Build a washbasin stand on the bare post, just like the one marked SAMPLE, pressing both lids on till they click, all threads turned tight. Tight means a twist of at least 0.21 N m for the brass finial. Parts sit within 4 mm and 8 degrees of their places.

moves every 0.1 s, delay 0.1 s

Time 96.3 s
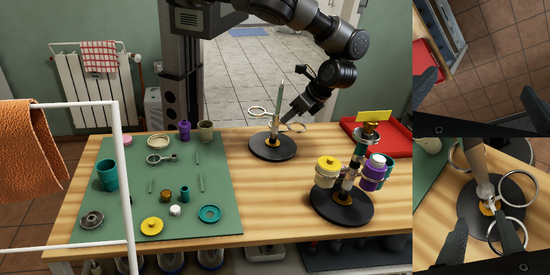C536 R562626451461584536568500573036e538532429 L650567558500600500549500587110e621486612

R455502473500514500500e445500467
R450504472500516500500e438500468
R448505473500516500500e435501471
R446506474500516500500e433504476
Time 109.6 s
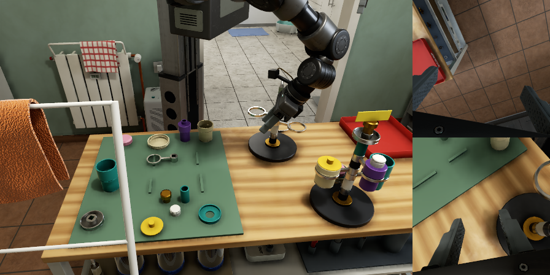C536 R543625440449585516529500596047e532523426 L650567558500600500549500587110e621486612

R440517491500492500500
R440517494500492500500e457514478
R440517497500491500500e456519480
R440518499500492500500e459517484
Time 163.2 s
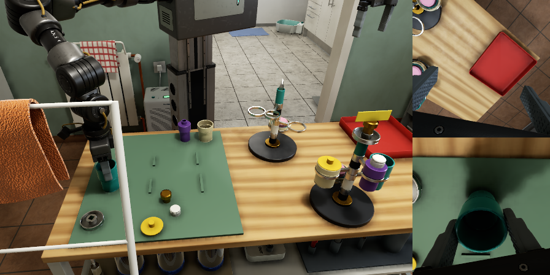C536 R428646411501600500467501594057e390542445 L623567480500600500587500550110e626486541

R500499500500500500490
R500500500500500500490
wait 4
R502489501
R505479501
R515471503
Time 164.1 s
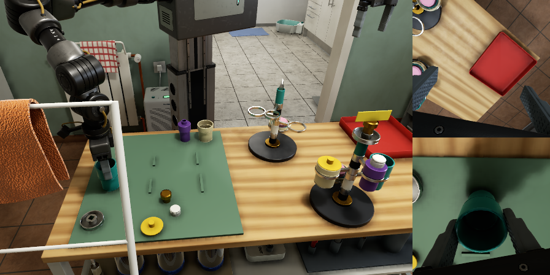C536 R428643411501600499467501594057e390542446 L622567479500600500587500550110e626486541

R527470506
R540469509
R548470510
R554471511
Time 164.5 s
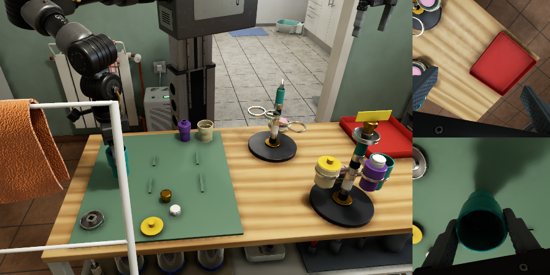C536 R439632413501600499467501595057e392538444 L622567480500600500587500550110e626486541

R556473512e536484479
R557474513e541479479
R557475513e546475480
R558476513e548477482
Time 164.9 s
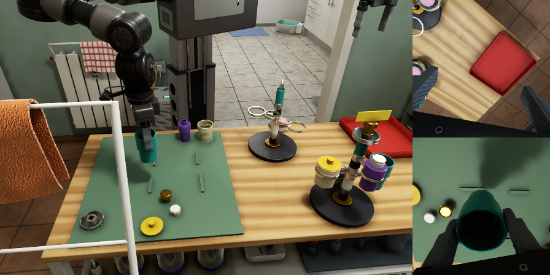C536 R460622418500600499467501595057e405532437 L622567480500600500587500550110e626486541

R559477513e552476484
R558479514e554475488
R559479514e555477491
R558480514e555482494
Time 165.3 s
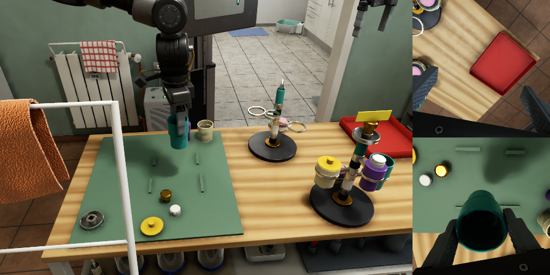C536 R483613423500600499467501595057e424523430 L623567480500600500587500550110e626486541

R559480514e554487496
R559482514e558481501
R559484515e559478506
R560484515e559480509
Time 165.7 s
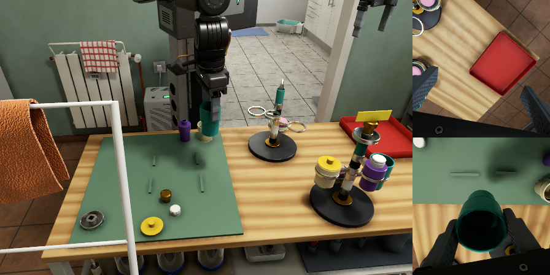C536 R502607427500600500467500595057e445516429 L623567480500600500587500550110e626486541

R560485516e556487511
R560486516
R560488516
R560489516
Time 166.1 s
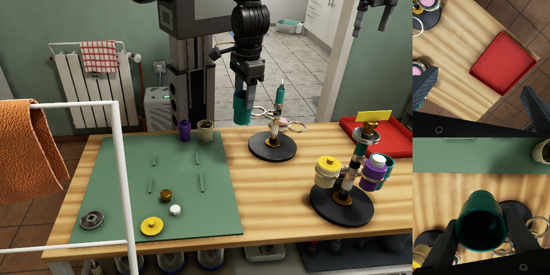C536 R528601434500600500467500595057e468510433 L623567480500600500587500550110e626486541

R560492517
R561495518
R560498519
R559503521e556507534
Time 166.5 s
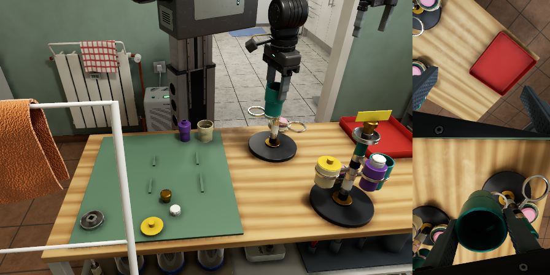C536 R551598440500600500467500594057e490510441 L623567480500600500587500550110e626486541

R556510522e553511536
R546519522
R534527520
R518532515
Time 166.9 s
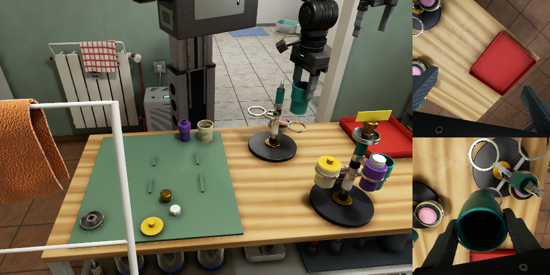C536 R571603449500600500467500595057e510515454 L623567480500600500587500550110e626486541

R506531511
R497525507
R496517505
R497509502
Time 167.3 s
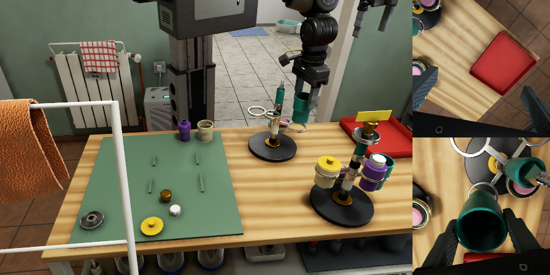C536 R574614453500600500467501595057e516523457 L623567479500600500587500550110e626486541

R499503501
hold
hold
hold
hold
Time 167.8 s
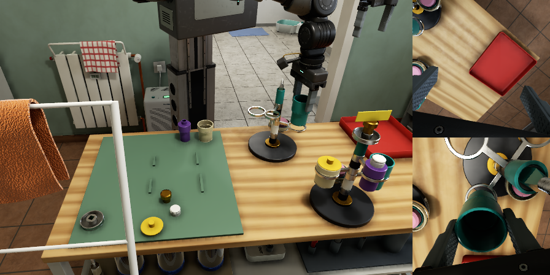C536 R574615453501600500467501594057e515525456 L623567480500600500587500550110e626486541

R499504499
R498508499
R498513500
R499516500
R500520500
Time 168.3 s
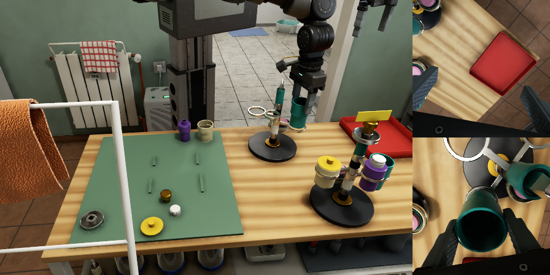C536 R573618453500600500467501594057e515526455 L623567480500600500587500550110e626486541

R500521500
R500519500
R500516500
R500513500
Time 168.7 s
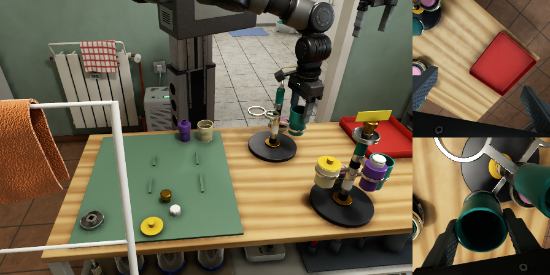C536 R573625453500600500467500594057e516532456 L623567480500600500587500550110e626486541

R500510500
R500506501
hold
hold
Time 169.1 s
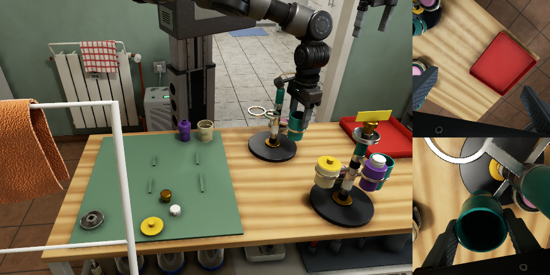C536 R573630453500600500467500595057e517535456 L623567480500600500587500550110e626486541

hold
R500500500500500500512
hold
hold
hold
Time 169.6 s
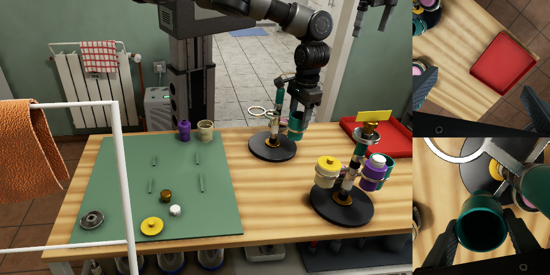C536 R573630453500600500467500594057e517535456 L623567480500600500587500550110e626486541

hold
hold
R500494500
R500485500
R501475498e499480501
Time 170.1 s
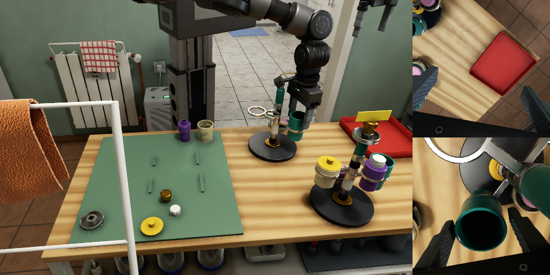C536 R573629453500600500467501594069e517535456 L623567480500600500587500550110e626486541

R503471496
R503470490
R500472483
R490478474
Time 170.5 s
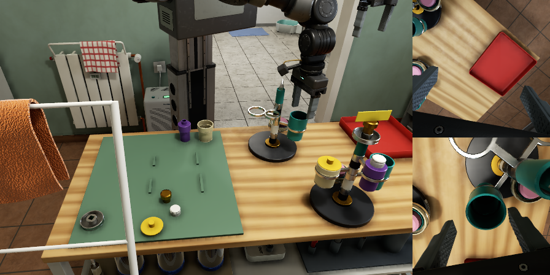C536 R574618450500600499467501595069e516527456 L623567480500600500587500550110e626486541

R477484466
R464492462
R457498460
R453503461e460493471
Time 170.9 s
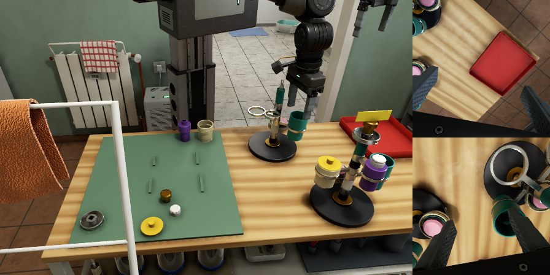C536 R565612438500600499467501594069e509523450 L623567480500600500587500550110e626486541

R452506463
R452508465
R451511465
R450513465501500500468
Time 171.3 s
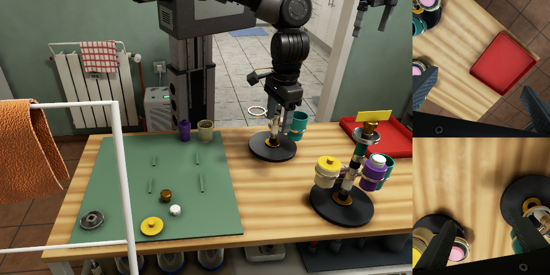C536 R549614425501600500467501594069e493521440 L623567480500600500587500550110e626486541

R450514467
R450514467
R450515468e464505487
R451515468e463510488
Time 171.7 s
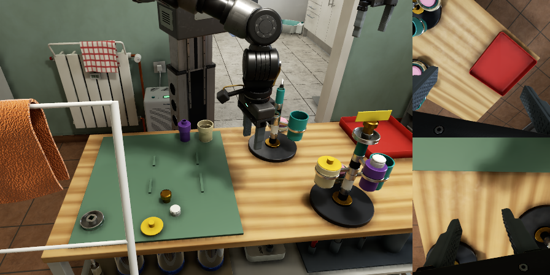C536 R528620411501600501467500594047e477524432 L622567479500600500587500550110e626486541

R451516469e463515489
R451517469e465516491
R450518469e467516493
R450519470e470517495
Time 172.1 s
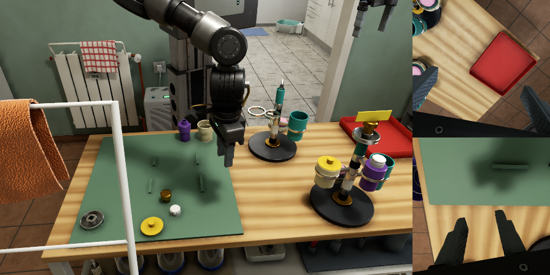C536 R511626400501600501467500594037e463528428 L623567480500600500587500550110e626486541

R451519471e471518496
R451520471e473520497
R451520471e477522497
R451522471e482521499 Le499500500
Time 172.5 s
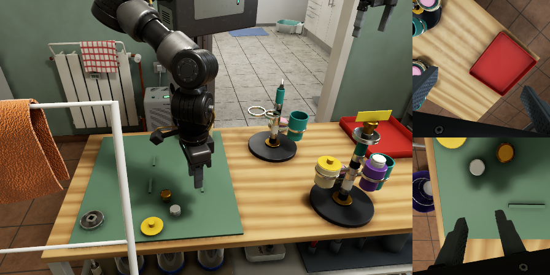C536 R492633389501600501467500594037e452535426 L623567480500600500587500550110e626486541

R452522472e487522499
R455524475499500501500e491526500
R462519477
R469520483
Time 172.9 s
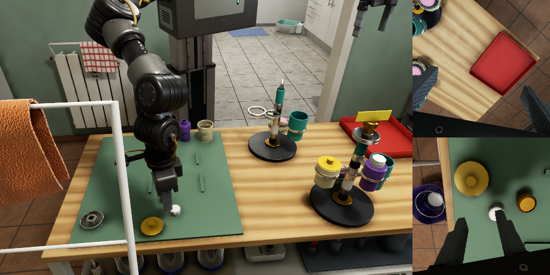C536 R472643377500600500467500594037e446544426 L622567479500600500587500550110e626486541

R478516487
R487512493
R495506497
hold
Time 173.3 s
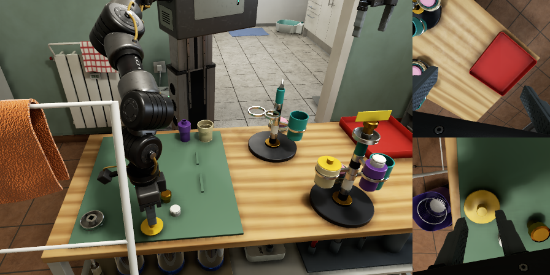C536 R464648373500600500467500594037e448551427 L623567480500600500587500550110e626486541

R500500500
hold
R501501500
R501508501
R501515501
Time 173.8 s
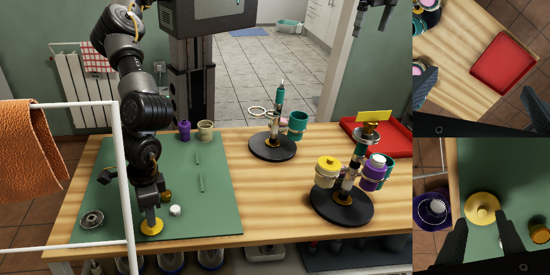C536 R464649373500600500467500594037e448552427 L623567480500600500587500550110e626486541

R500519501
R500518501
R500514500
R500509500
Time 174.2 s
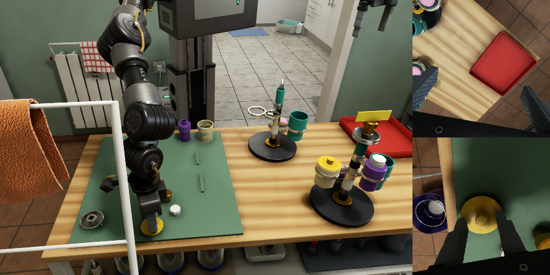C536 R464656373500600500467500594037e450557428 L623567480500600500587500550110e626486541

R501504500
hold
hold
R500500500500500500463
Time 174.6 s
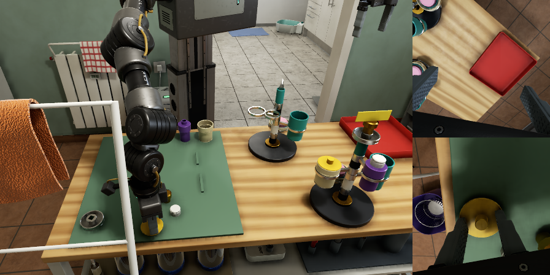C536 R465658373500600500467500594037e452559428 L623567480500600500587500550110e626486541

hold
hold
hold
hold
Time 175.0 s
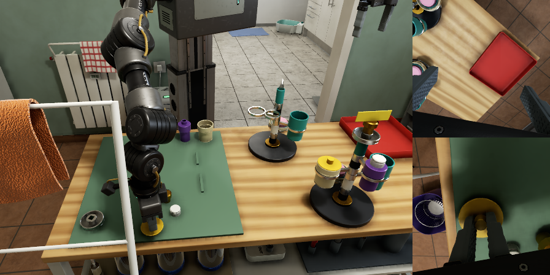C536 R465658373500600500467500594014e452559428 L623567480500600500587500550110e626486541

hold
R500490501
R500479503
R503469510
R506467520501500500500
R511469533
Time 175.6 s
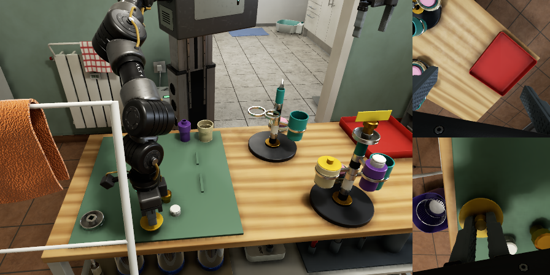C536 R465651374500600500467500594014e446553427 L623567479500600500587500550110e626486541

R515473544e464471501
R517478552
R518482555
R518487556
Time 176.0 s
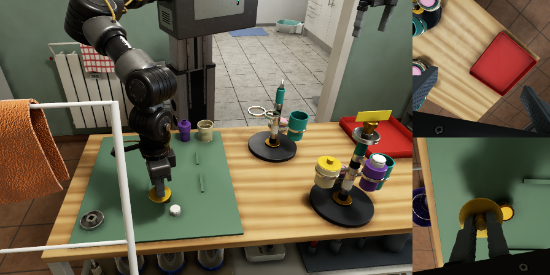C536 R470641389500600500467500594014e432542427 L622567480500600500587500550110e626486541

R519490556
R519492557
R520493557
R520495558e508497498
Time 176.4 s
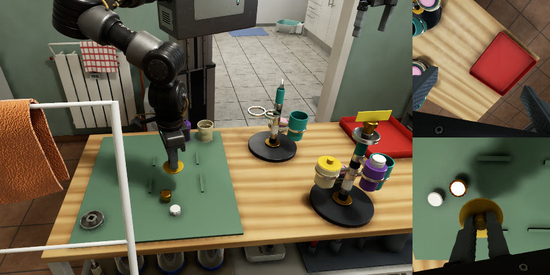C536 R477636410500600500467500594014e427539428 L622567480500600500587500550110e626486541

R519497558
R520498559
R519499558
R519500557
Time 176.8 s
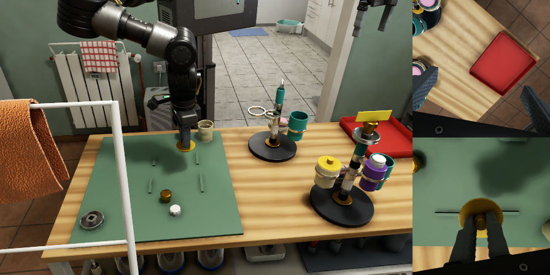C536 R485634432500600500467500594014e431539427 L623567480500600500587500550110e626486541

R520501557
R520502557e546505497
R519503556e557496500
R516505549e556495503
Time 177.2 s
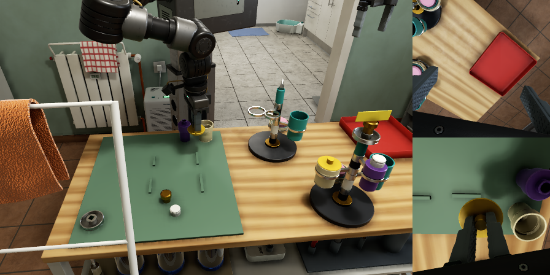C536 R492635454500600500467500594014e445542426 L622567480500600500587500550110e626486541

R514506542e550504506
R511507532e537510506
R507508523
R503506511
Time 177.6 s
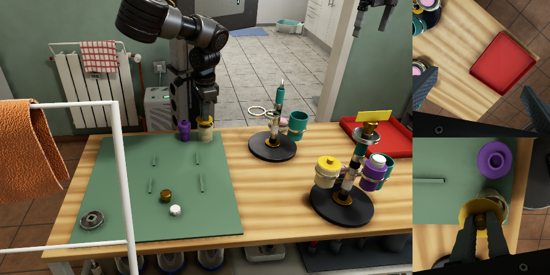C536 R498637471500600500467500594014e464542428 L623567480500600500587500550110e626486541

hold
hold
hold
R499504500499500500500
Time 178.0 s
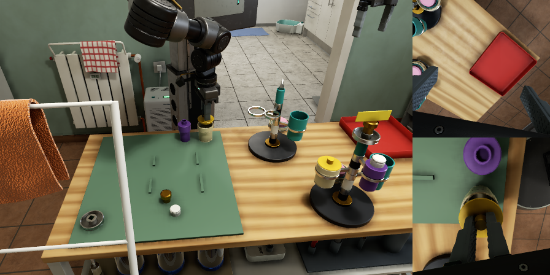C536 R499639473500600501467499594014e468544428 L623567480500600500587500550110e626486541

R498509499
R498514499
R499515499
R500514500
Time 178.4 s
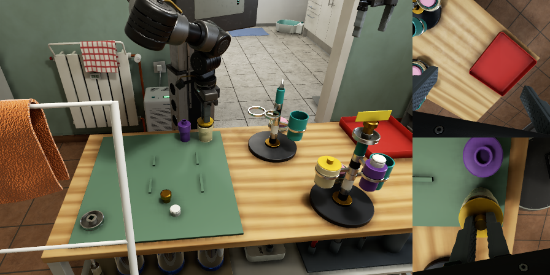C536 R498641473500600500467500594014e467547428 L623567480500600500587500550110e626486541

R500512500
hold
R499509500
hold
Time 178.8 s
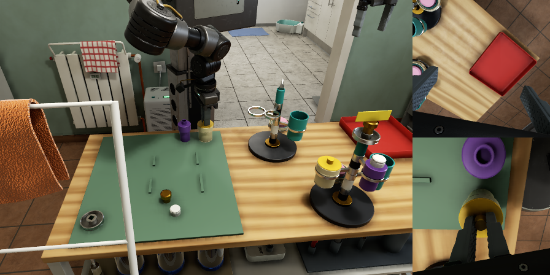C536 R499644473500600499467501594014e467549429 L622567480500600500587500550110e626486541

hold
hold
R499505500
R499501500
R499496500
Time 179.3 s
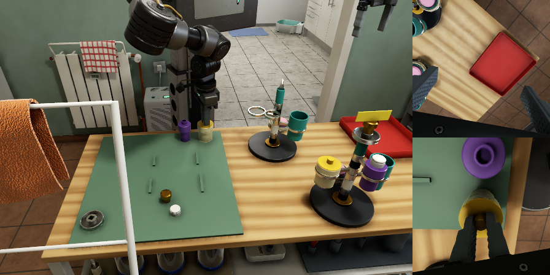C536 R499644473500600499467501594014e467549429 L623567480500600500587500550110e626486541

R499492500
R500489500
R500490501
R500494501
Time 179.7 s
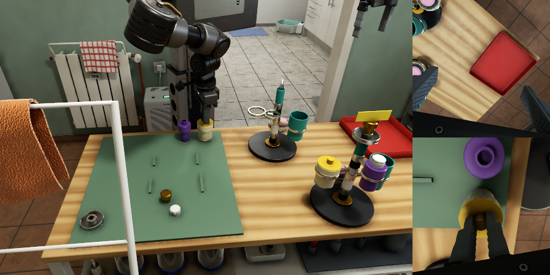C536 R498642473500600500467500594014e467547428 L623567479500600500587500550110e626486541

hold
hold
R500489500
R502476500
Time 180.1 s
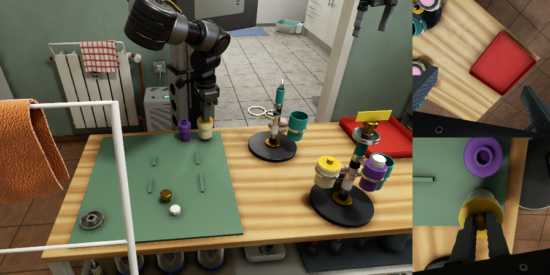C536 R498640473500600500467500594014e467546428 L623567480500600500587500550110e626486541

R507463500
R515457499e510455503
R526454498
R537455497
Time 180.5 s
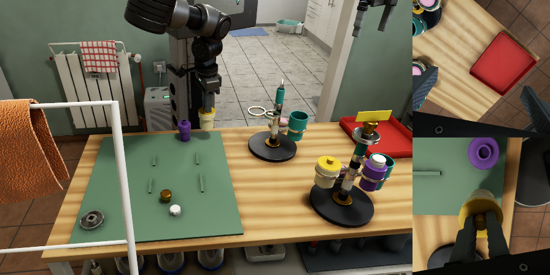C536 R501628473500600500467500594014e469534429 L622567480500600500587500550110e626486541

R546460496
R551465495e526467515
R554472496e531467519
R556477496500501499500e533471521
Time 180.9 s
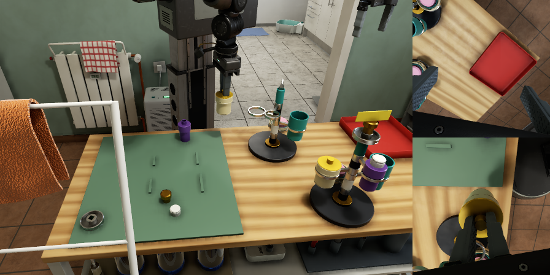C536 R514614472499600500467500594014e478519433 L623567480500600500587500550110e626486541

R553485496e531483519
R546493496500500499500e527495515
R534502497
R521507498
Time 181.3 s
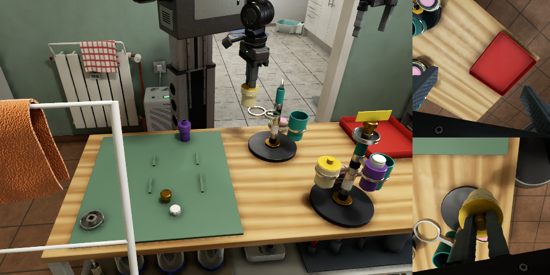C536 R537606470500600500468500595014e490511441 L623567480500600500587500550110e626486541

R510508499
hold
hold
hold
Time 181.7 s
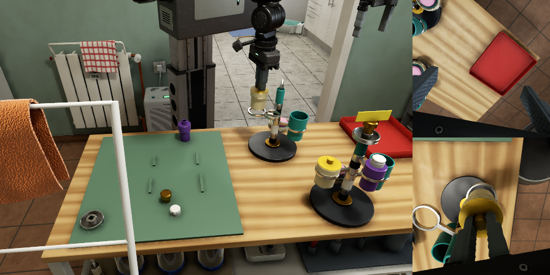C536 R543608469500600500468500595014e494514442 L623567480500600500587500550110e626486541

hold
R499504500
R499508500499500500500
R499514500
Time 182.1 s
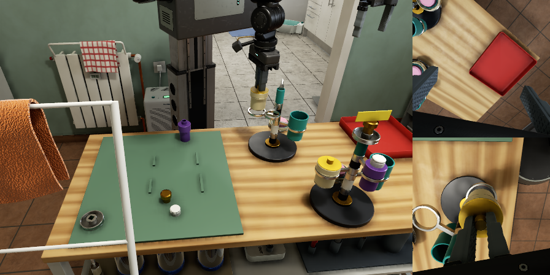C536 R543609469500600500468500595014e494514442 L623567480500600500587500550110e626486541

R500516501
R499520501
R500521500
R500520500
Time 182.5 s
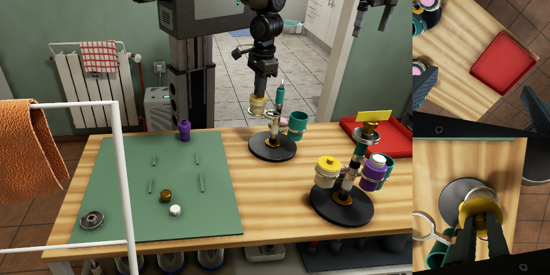C536 R542616470500600499468501595014e496518442 L623567480500600500587500550110e626486541

R500516500
R499513500
R499510500
R500506500
